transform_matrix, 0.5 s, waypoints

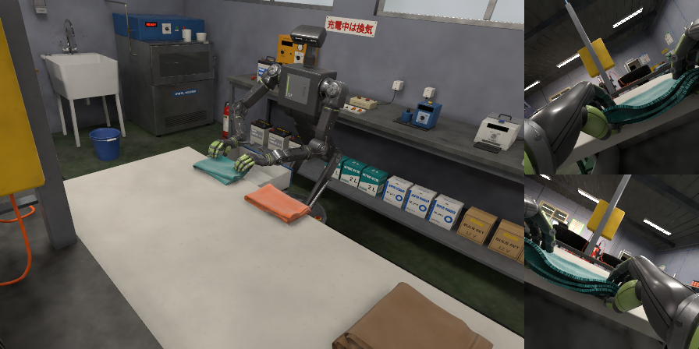R 635 -30 827, 76 26 -59, 61 1 79, 25, tips 15 25 125, 21 64 126, 4 65 125, -12 65 122, -28 68 110. L 635 131 829, 78 -22 -59, -60 -1 -80, 31, tips 16 -24 124, 21 -67 125, 4 -71 125, -13 -66 122, -28 -68 109. Base. Camera 1558 1140 1549, -65 -60 -47, -71 70 8
right matrix: -0.212 0.610 0.764 0.635 0.965 0.008 0.262 -0.030 0.154 0.793 -0.590 0.827; gripper: 0.025; thumb: 0.015 0.025 0.125; index: 0.021 0.064 0.126; middle: 0.004 0.065 0.125; ring: -0.012 0.065 0.122; little: -0.028 0.068 0.110
left matrix: -0.166 -0.602 0.781 0.635 -0.976 -0.011 -0.216 0.131 0.138 -0.798 -0.586 0.829; gripper: 0.031; thumb: 0.016 -0.024 0.124; index: 0.021 -0.067 0.125; middle: 0.004 -0.071 0.125; ring: -0.013 -0.066 0.122; little: -0.028 -0.068 0.109
base: 0.000 0.000 0.000

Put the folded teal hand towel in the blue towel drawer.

right matrix: -0.212 0.610 0.764 0.636 0.965 0.008 0.261 -0.031 0.154 0.793 -0.590 0.821; gripper: 0.001; thumb: 0.016 0.035 0.123; index: 0.021 0.059 0.125; middle: 0.004 0.062 0.125; ring: -0.012 0.057 0.122; little: -0.028 0.060 0.109
left matrix: -0.167 -0.598 0.784 0.637 -0.976 -0.010 -0.216 0.131 0.137 -0.801 -0.582 0.823; gripper: 0.011; thumb: 0.015 -0.031 0.123; index: 0.021 -0.065 0.125; middle: 0.004 -0.068 0.125; ring: -0.013 -0.064 0.122; little: -0.028 -0.066 0.109
